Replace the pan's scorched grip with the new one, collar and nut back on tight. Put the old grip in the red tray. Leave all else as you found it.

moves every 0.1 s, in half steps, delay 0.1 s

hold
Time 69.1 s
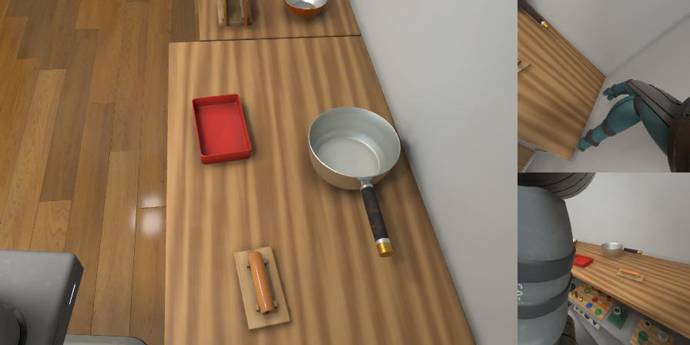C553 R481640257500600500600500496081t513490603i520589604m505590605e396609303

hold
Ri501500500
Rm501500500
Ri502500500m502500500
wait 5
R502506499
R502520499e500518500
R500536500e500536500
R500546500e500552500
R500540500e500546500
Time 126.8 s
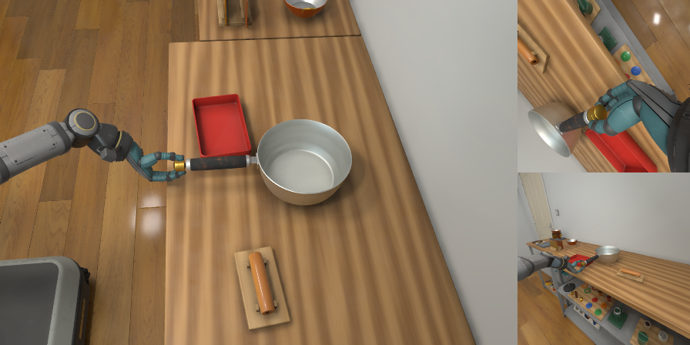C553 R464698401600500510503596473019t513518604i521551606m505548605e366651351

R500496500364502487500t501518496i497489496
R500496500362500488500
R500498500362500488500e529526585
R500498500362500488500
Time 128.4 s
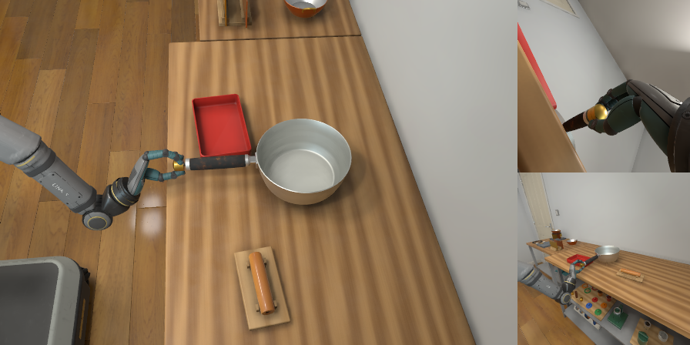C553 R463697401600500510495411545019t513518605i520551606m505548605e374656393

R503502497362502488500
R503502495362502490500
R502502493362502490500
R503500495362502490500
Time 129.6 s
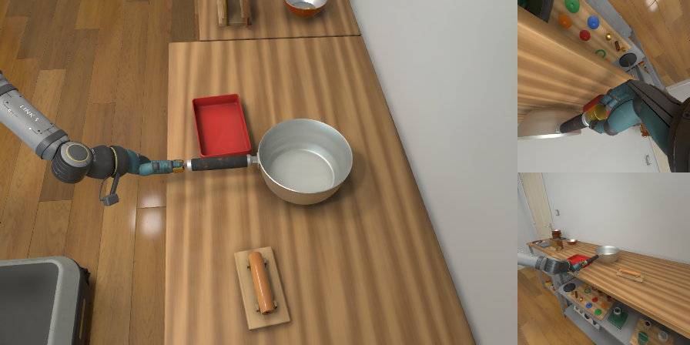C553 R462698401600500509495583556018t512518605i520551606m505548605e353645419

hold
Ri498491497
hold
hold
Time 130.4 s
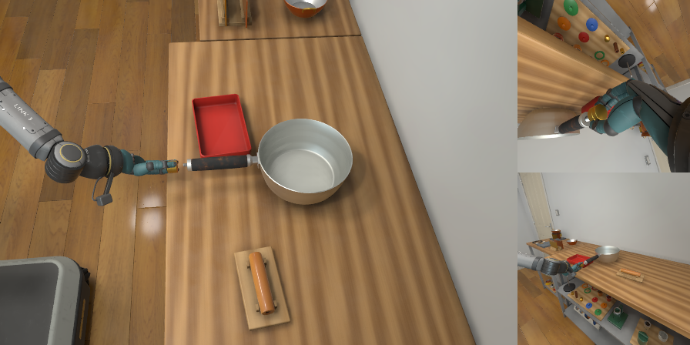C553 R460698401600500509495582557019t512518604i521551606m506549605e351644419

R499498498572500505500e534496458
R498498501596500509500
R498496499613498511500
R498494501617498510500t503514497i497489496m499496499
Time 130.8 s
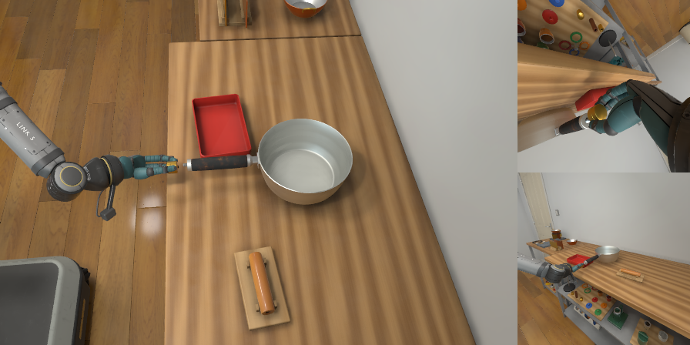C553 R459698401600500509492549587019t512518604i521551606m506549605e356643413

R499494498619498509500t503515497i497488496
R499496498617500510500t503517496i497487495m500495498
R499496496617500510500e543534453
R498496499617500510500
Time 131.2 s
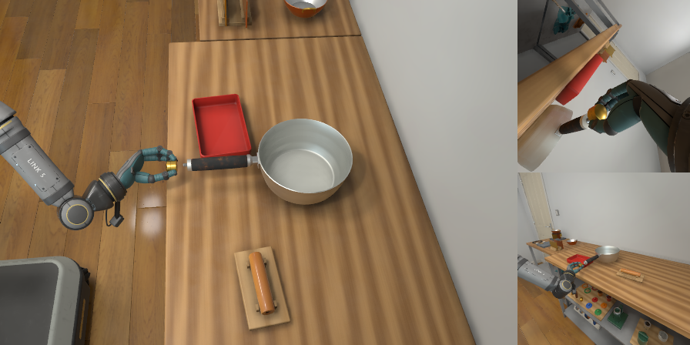C553 R459697401600500509491479597018t513518605i521551606m505548605e365646402

R498498499617498510500
R497500497617498510500
R499498496617498510500
R499498496615500510500
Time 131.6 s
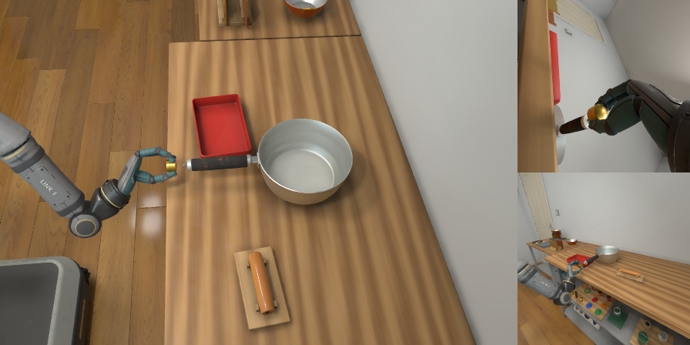C553 R459697401599500510494420560018t513518605i521551606m506548605e371651394

R499498496600500510500
R497500497581500507500
R499500498549500503500m499497499
Rt503515497i497488496m499498500
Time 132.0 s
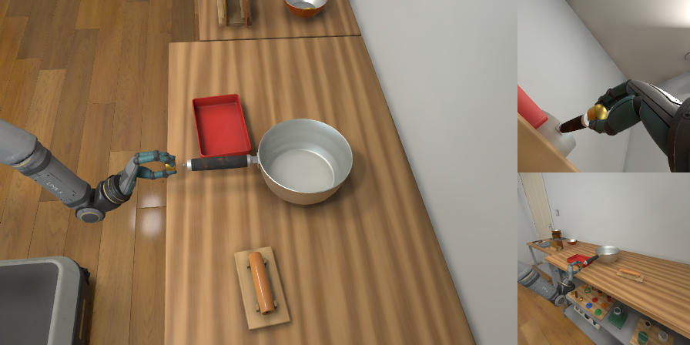C553 R459696400599500510500400505018t513518605i521550606m506548605e374654389

Rt503512497i497490496
Rm500498499
hold
Rt502513497m500499499
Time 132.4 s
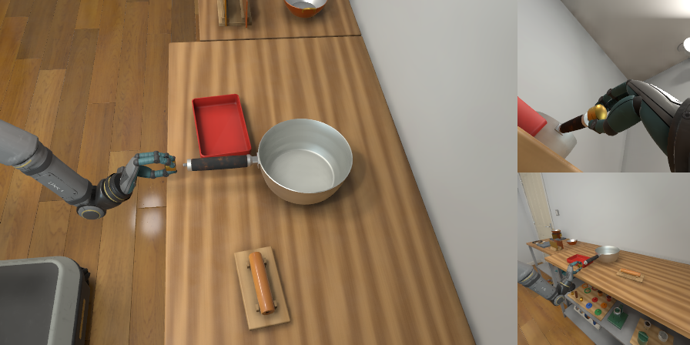C553 R459696400599500510500400500019t514518604i520551606m505548605e374655389

hold
R499498498
R499496498
hold
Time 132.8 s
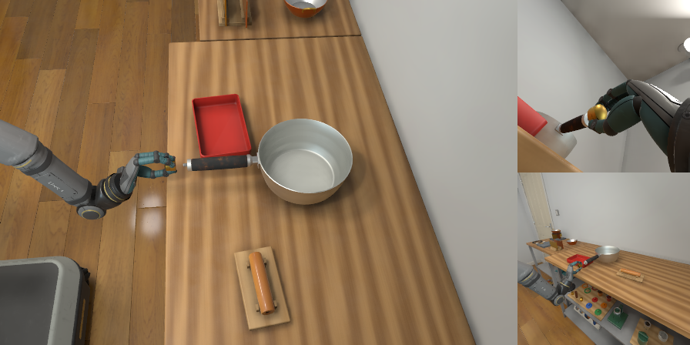C553 R459696400599500510500400500019t514518604i520551605m505548605e374655389

hold
hold
R497498490500500523500t501513498
R495498481498502546500
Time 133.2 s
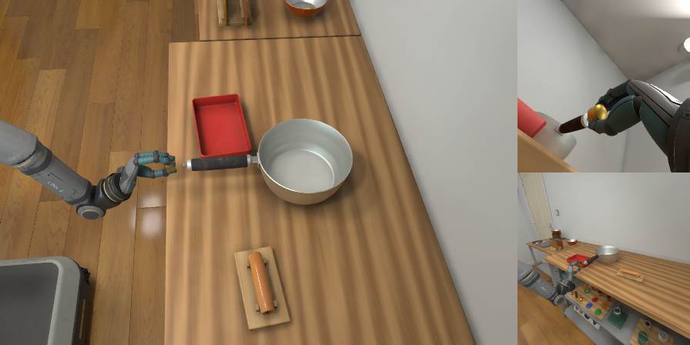C553 R459696400599500510500400500019t514518604i520551605m505548605e374655389

R501498475497502565500
R511500472496502569500t501515496i498489496
R524500473497502571500t502517496i498488496m500497499
R528500472497504571500t502518496
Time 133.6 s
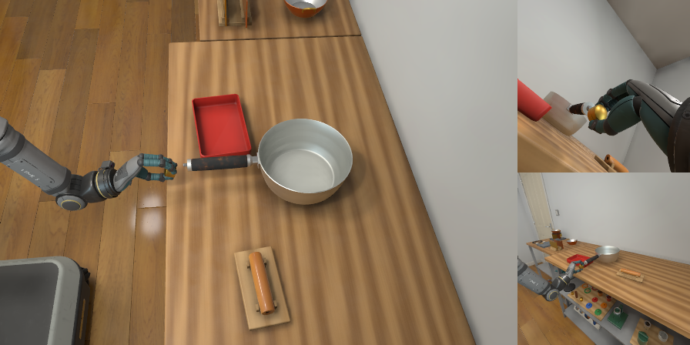C553 R460697396593536509536407502019t512518605i520551605m505548605e366641386

R528500474495504572500
R528500474495504572500i498487495
R529502476495502572500m500496498
R531502475497502573500
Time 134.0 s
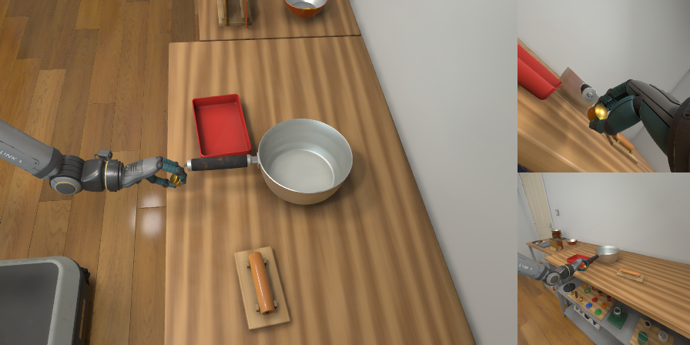C553 R464699392569572505572430503018t512519605i521551606m505548605e356631384

R531504475497502573500
R531506471495504574500
R531512471495504572500
R530520471496504569500
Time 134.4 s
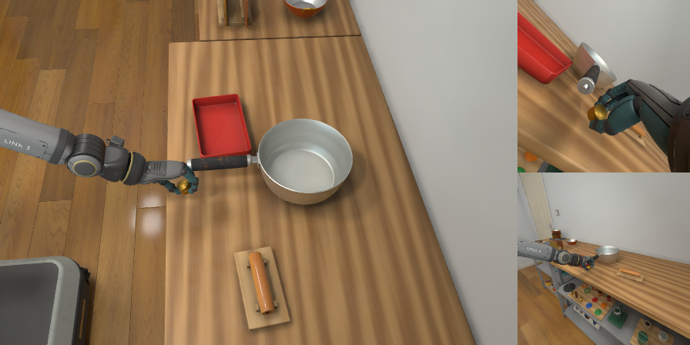C553 R469700387532595502595468504018t512519605i522550606m505548605e357631379

R523542479496502555500
R515560486498502538500
R507560494t504517496i496486495m500497499
R501544498
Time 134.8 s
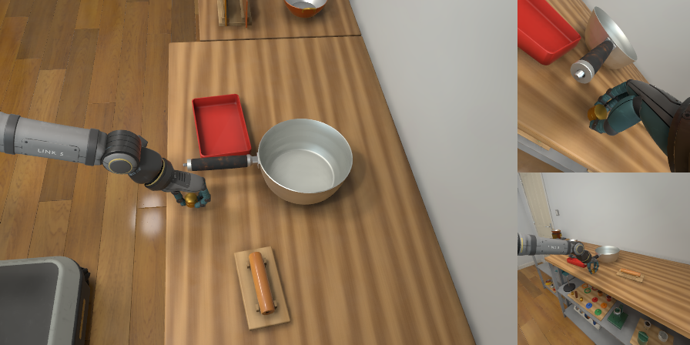C553 R472708384501600500600499502018t512519605i522550606m505548605e368643376

R499522498t504512497i497489496m501498499
R499508498500500500500
R499506498t504513497i498490496
Rt503515497i497489496
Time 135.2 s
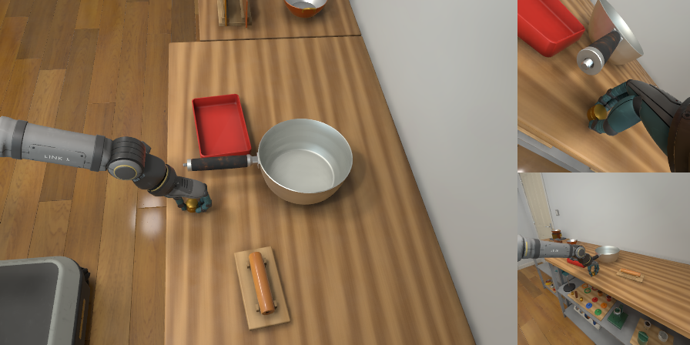C553 R472712384501600500600499502019t513518605i521550606m506548605e369645376

Rt503517496i497488496m499497499
Rt502514497i498491497m500498499
Rt501504499i500497499m500499500
R499506498501502502500t500499500i500501500m501501500
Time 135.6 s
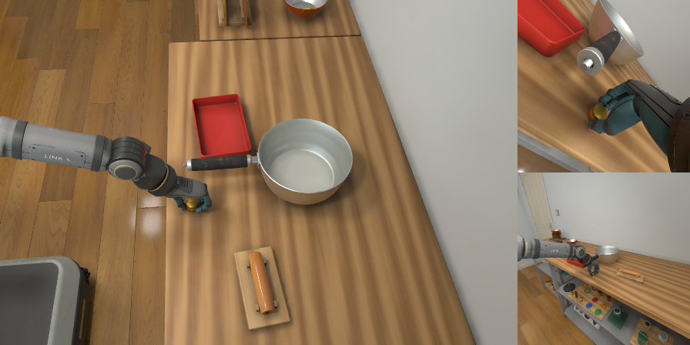C553 R472712384501600500600499502019t513518605i521551606m505548605e370645376

Rt500499500m500502500
R500504500501500502500t500498500i500502500m500503500
Rt500498500i500504500m500503500
R498494501499498498500t500495500i500509500m500507500
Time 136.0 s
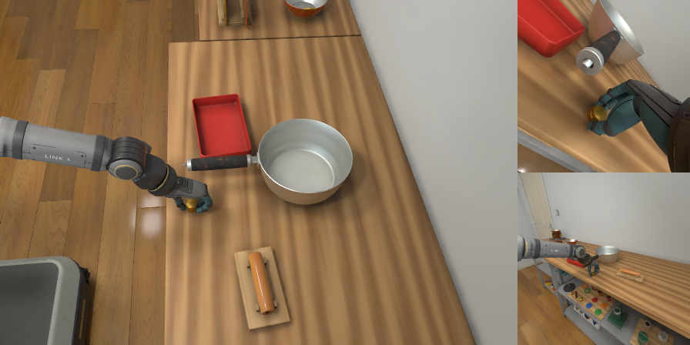C553 R472712384500600500600500502023t513515605i521551605m506550605e370646376

R494456502500498492500t500492500i501516500m500513500
R489420505501498479500i499515499m500512500
R481418513502498460500t500499500i499506500
R472450520503498443500t500504500i499500500
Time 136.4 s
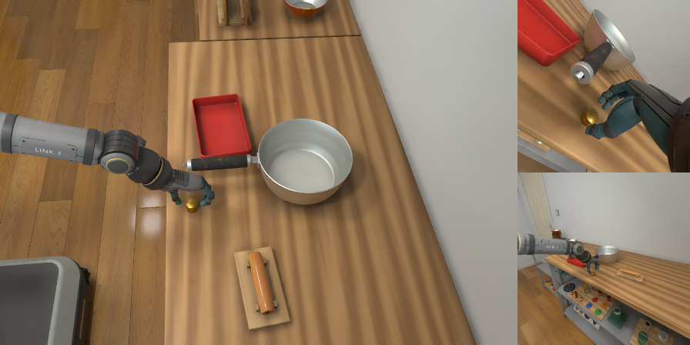C553 R471704384507600500600493503043t513508605i521566605m506562605e367642375

R466482526505498434500t500506500
R463494524506498430500i500498500
R466496526505496428500
R467498523503496429500
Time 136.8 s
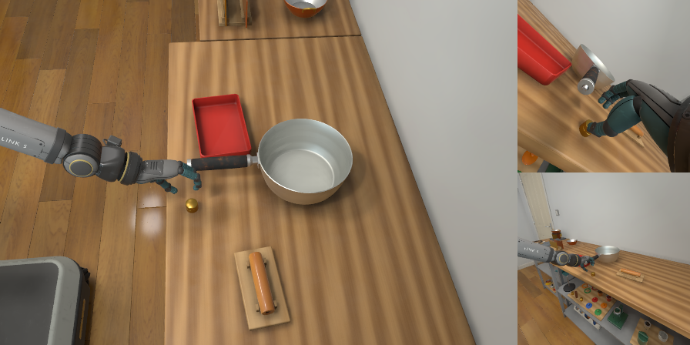C553 R466699389545589504589455503038t513514605i520565605m506564605e355630381

R466498522503498429500
R468502521503498429500e533528514
R469502523505498426500
R471504522505498426500
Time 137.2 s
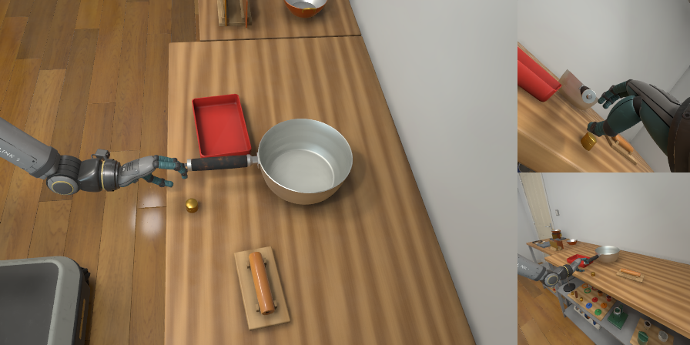C553 R462698393578562507562421503037t513514605i520564605m506564605e356631387

R471504524505498428500
R476506525503498429500
R495506526505498432500
R513506525504498439500
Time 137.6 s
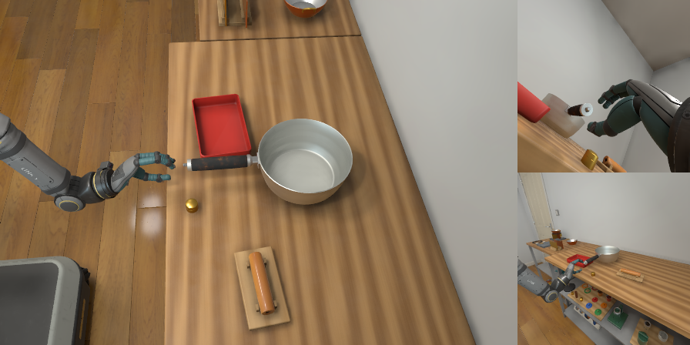C553 R457697397597523509523403501037t513514605i520564605m506564605e366642389

R519504518504498460500
R510502508501498479500
hold
hold
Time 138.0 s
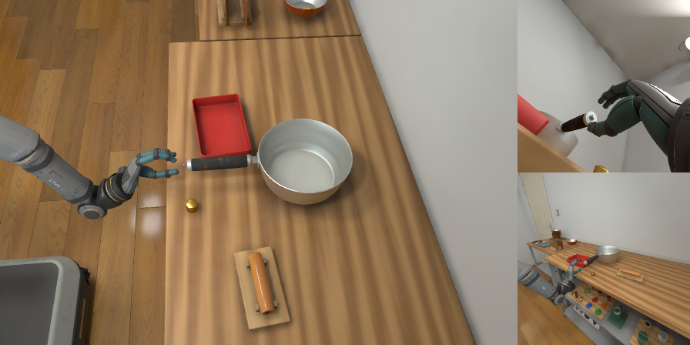C553 R460697401599500511500400500037t513514605i520564605m506564605e374655391

R501500498
hold
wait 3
R519496495
R538494494
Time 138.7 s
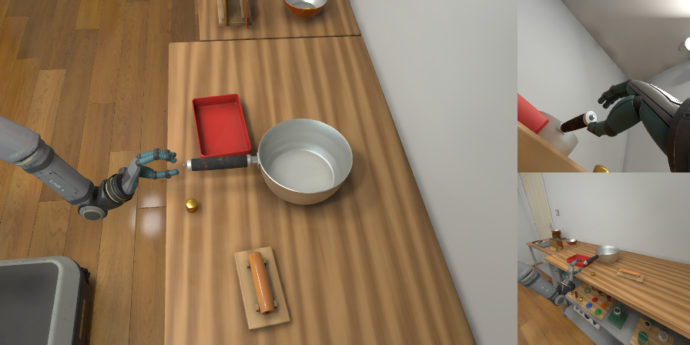C553 R460697400599500511500400500037t513514605i520564605m506564605e374656391

R548494493500498500500
R541498497
R525498500
hold
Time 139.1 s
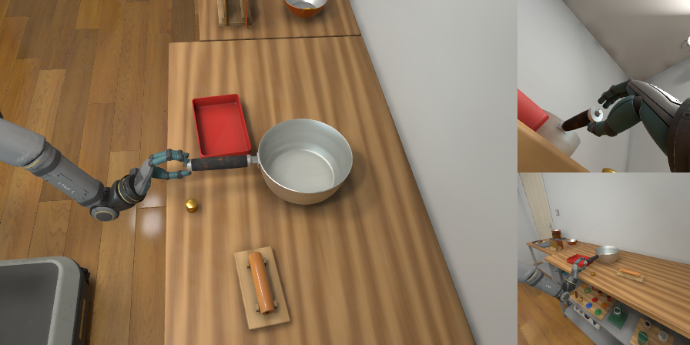C553 R467696400599500512500400500037t513514605i520564605m506564605e375659390

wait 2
Rt500503500i500497500m500497500
Rt500505500i500495500m500495500
hold
Rt500505500i500495500m500495500
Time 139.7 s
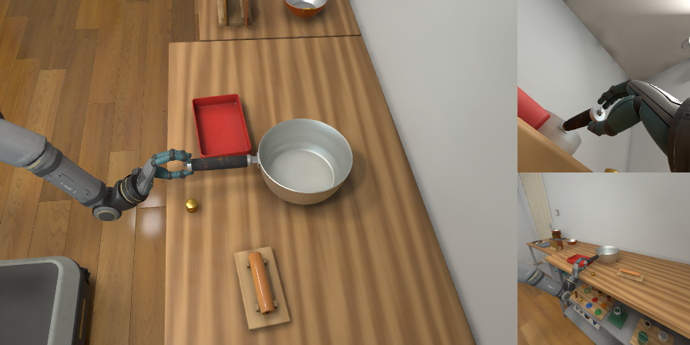C553 R468696400599500512500400500033t513516605i520562605m506562605e376659390

Rt500505500i500495500m500495500
Ri500495500m500495500
Rt499500500i500495500m500495500
Ri499500500m500497500
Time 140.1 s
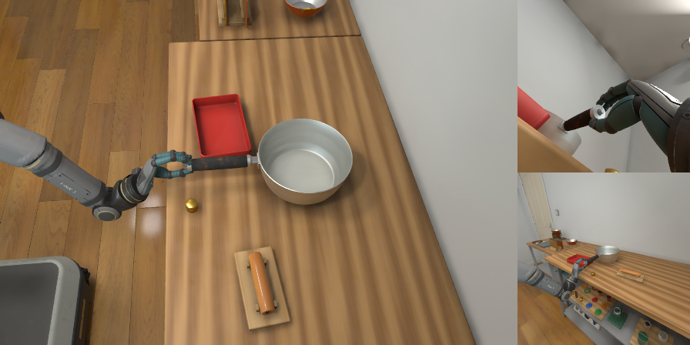C553 R468696400599500512500400500023t513521605i520556605m506556605e376659390

Rt500506498i499499499m500499499
Rt501512498i499498499m499499499
R498500499t501510498i500497499
R485500498i500496499m500497499
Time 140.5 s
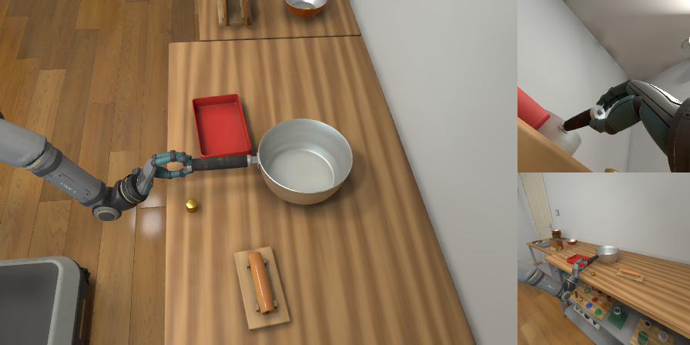C553 R468696400599500512500400500022t512521604i520556605m506555605e376659390

R470498496501500502500
R456498489501502510500
R451498480499502521500i499495499m500496499
R470498473500504539500
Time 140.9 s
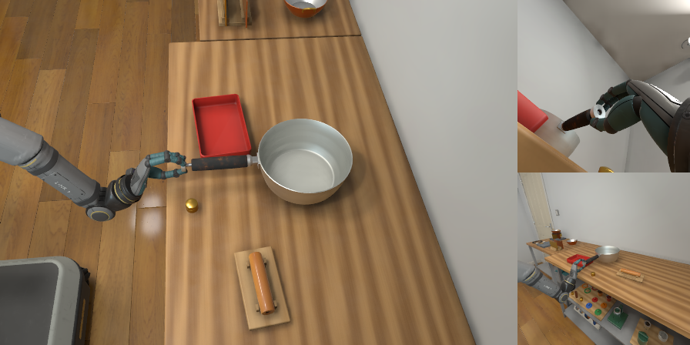C553 R464696399599502511502400500021t513522604i520556605m506555605e374656390

R495498466500504554500t501508498
R515498463499504565500
R523498461497504567500t501509498
R523500461497506567500
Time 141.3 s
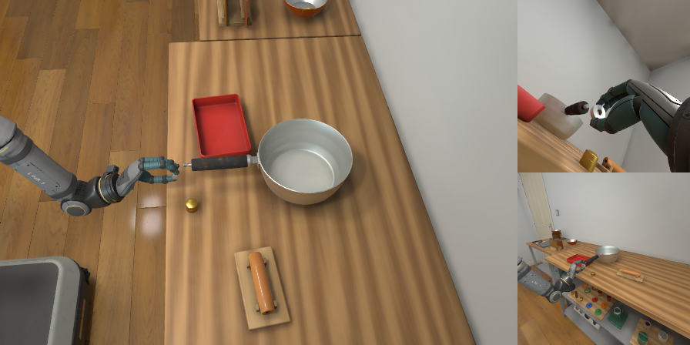C553 R461697394595530509530405500021t513522604i520556605m506555605e367642388

R524500460497506567500
R524500460498506569500i499495499m500496498
R525500462498506569500
R525500462498506569500
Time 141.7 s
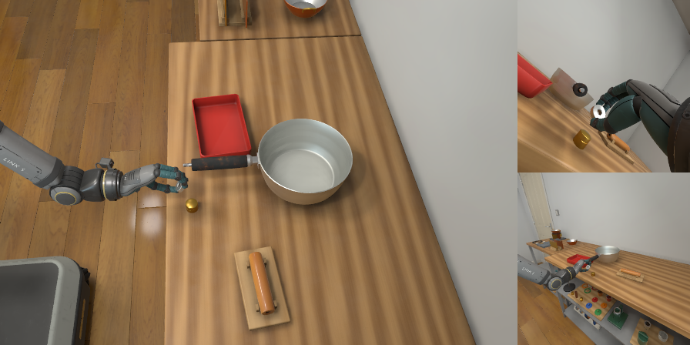C553 R465698387576565506565424500021t513522604i520556605m506555605e358632385

R525504462498506569500t501510498
R527506462498506569500
R528506457496506569500i499494498
R529512455496506569500
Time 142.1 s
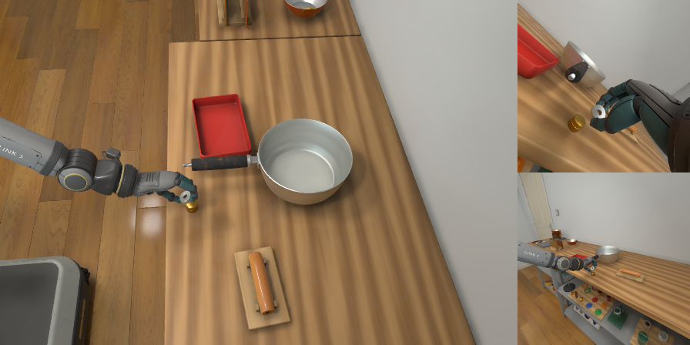C553 R468700381543590503590457499020t513522604i520556605m506555605e356631379

R526522458499506565500
R517544471501504549500
R510558483500502531500
R504554493
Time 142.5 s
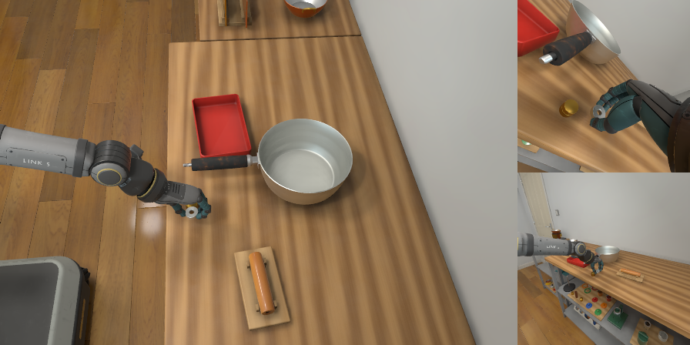C553 R472704374506600500600494496020t513522605i520555605m506555605e366642369

R501540498
R500522500
R498510501500500500500
hold
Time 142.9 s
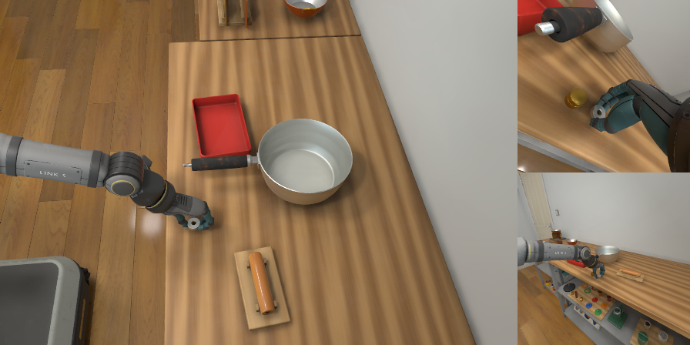C553 R472712373500600500600500496020t513522605i520555605m506555605e369647369

R500502500
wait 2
R500502500500502500500t501508498i500496499m500497499
Rt500503500i500499500m500499500
Rt500499500i500501500m500501500
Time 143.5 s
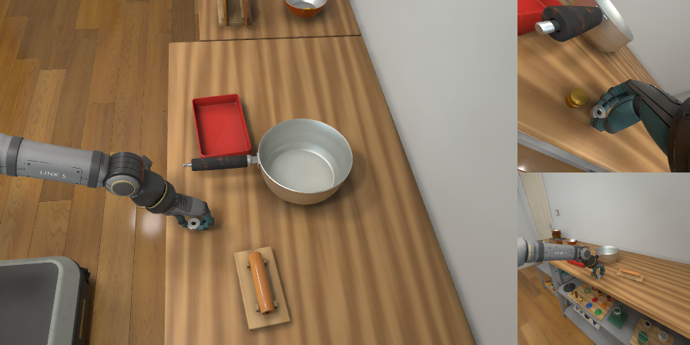C553 R472712373500600500600500495020t513522605i520556605m506555605e369647369

Rt500498500m500501500
R500500500500498500500t500498500i500502500m500502500
R498492501500500500500t500497500i500502500m500502500
R494454502500504500500t500493500i500506500m500506500
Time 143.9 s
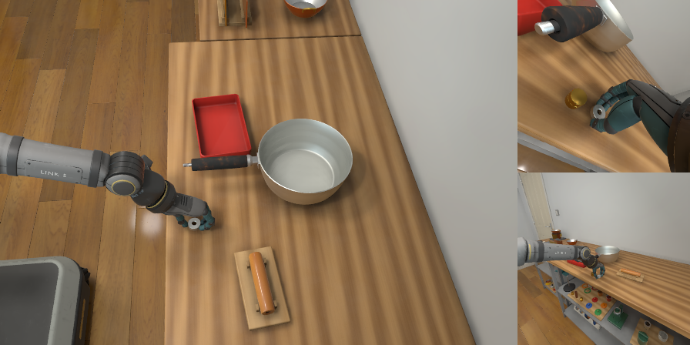C553 R472712373500600500600500495024t512521604i520558605m506557605e370647369

R488416508500512500500t501493500i500506500m500506500
R472408518500530500500i500504500m500505500
R454430529500546500500t500498500
R442456537500558500500
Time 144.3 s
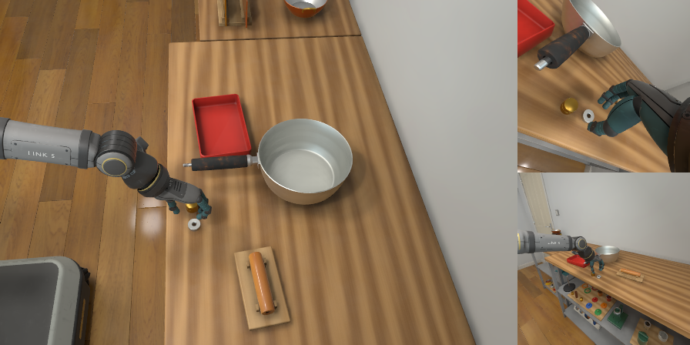C553 R469700375500600500599500485037t513514605i520564605m506563605e366642372

R438466538500564500500
R438470538500564500500
R438470538500566500500
R437472536500564500500
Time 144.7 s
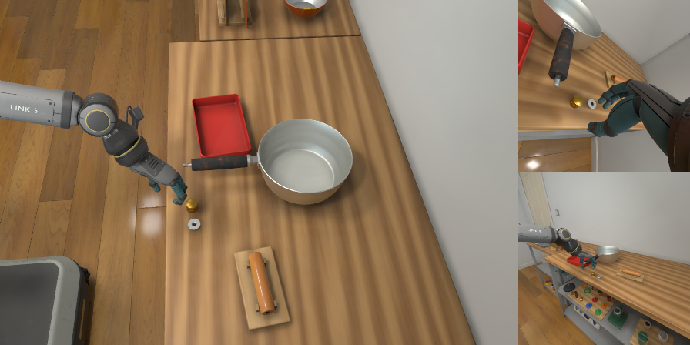C553 R458694382500600500586500449037t512514605i520564605m506564605e358632383

R437472536499564502500
R438474538499564502500
R440472537499564502500
R438472538500564500500
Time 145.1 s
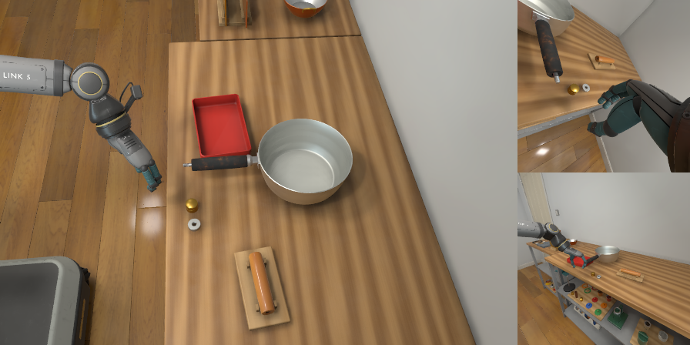C553 R447689388500600500560500420037t512514605i520564605m506564605e353629391

R438472538500564500500
R438474538501564502500
R442476537501562502500
R461484525499542502500
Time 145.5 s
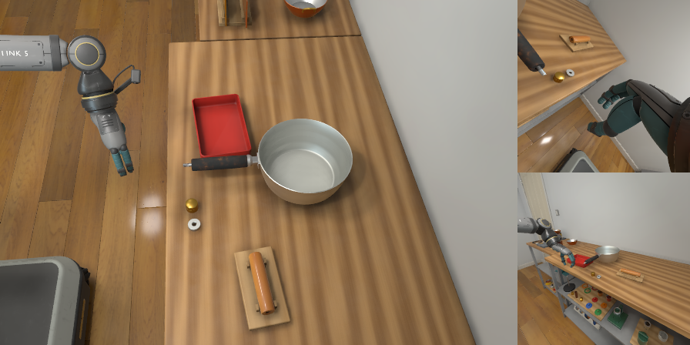C553 R436684395501600500526500403037t512514605i520564605m506564605e352630396

R481492513501522502500
hold
R499500498
hold
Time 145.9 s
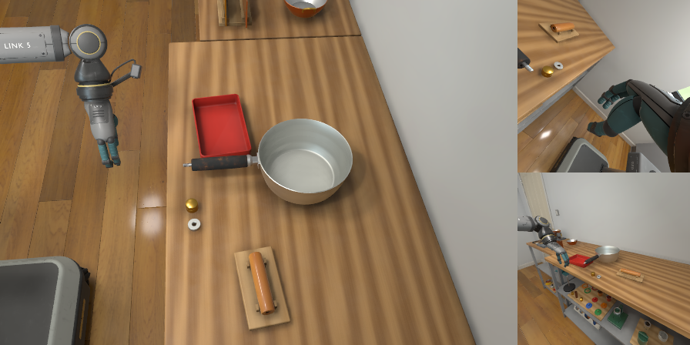C553 R433682397500600500511500401037t512514605i520564605m506564605e352631398

B501500500
B507500500
B520500500
B535500500
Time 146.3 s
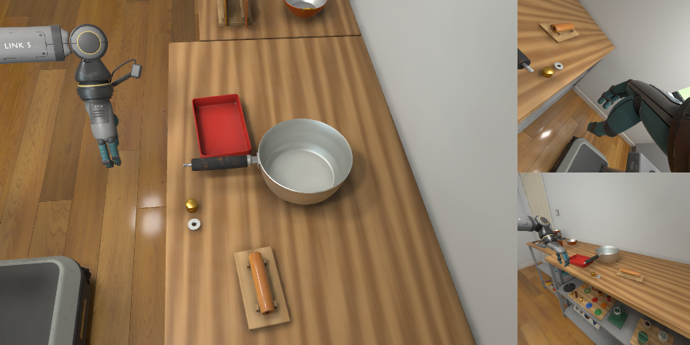C553 R434682397500600500511500401037t512514605i520564605m506564605e353631398

B548500500
B557500500
B563500500
B564500500
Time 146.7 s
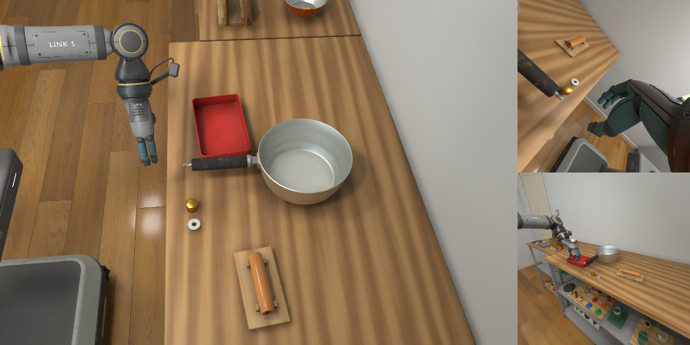C553 R454682399500600500512500401037t512514605i520564605m506564605e371631400

B562500500
B556500500
B547500500
B535500500
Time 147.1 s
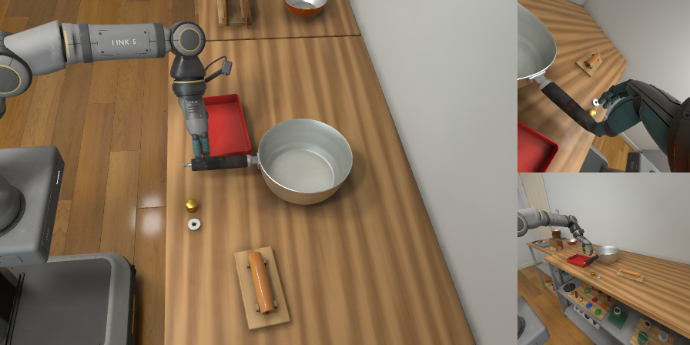C553 R479682402500600500512500401037t512514605i520564605m506564605e396631402

B520500500
hold
hold
hold
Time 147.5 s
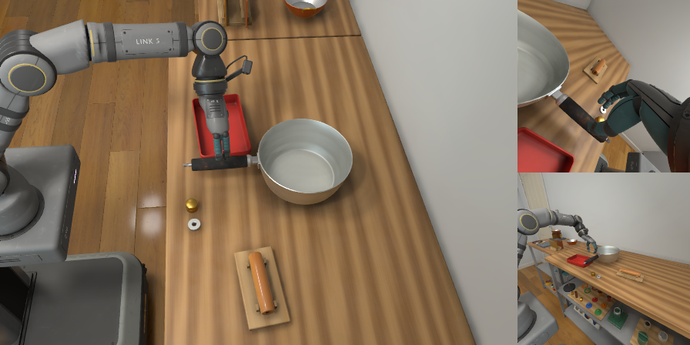C553 R486682403500600500512500401037t512514605i520564605m506564605e406631403

hold
hold
hold
R497520497t500499500i500502500m500502500
